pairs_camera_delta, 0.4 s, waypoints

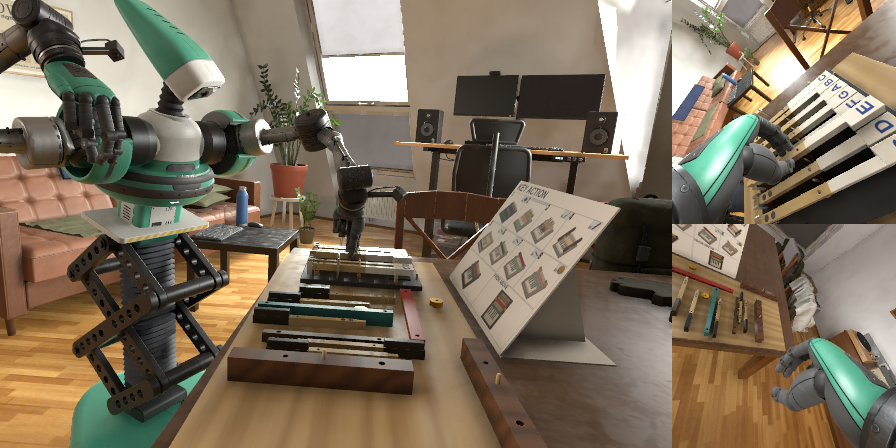R -357 -105 666, -4 98 20, 83 14 -53, 21, tips 15 29 125, 24 65 126, 7 65 126, -10 40 66, -21 39 60. L 39 66 1092, -11 96 24, -5 24 -97, 8, tips 15 -35 124, 24 -59 125, 7 -59 126, -10 -43 56, -22 -42 51. Base. Camera 352, 5 -98 -20

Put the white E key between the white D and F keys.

R: position x=+0 y=+0 z=+0 grip=+1 thumb thumb_x=+0 thumb_y=+0 thumb_z=+0 index index_x=+0 index_y=+0 index_z=+0 ring ring_x=+0 ring_y=+0 ring_z=-1 little little_x=-1 little_y=+0 little_z=+0 | L: position x=+0 y=+3 z=+0 rotation rx=+0.0 ry=+0.3 rz=+0.1 grip=-8 thumb thumb_x=+1 thumb_y=-9 thumb_z=-2 index index_x=-1 index_y=+4 index_z=-1 middle middle_x=+0 middle_y=+4 middle_z=-2 ring ring_x=+0 ring_y=+0 ring_z=+0 little little_x=+0 little_y=+0 little_z=+0 | base forward=+0 left=+0 turn_left=+0.0
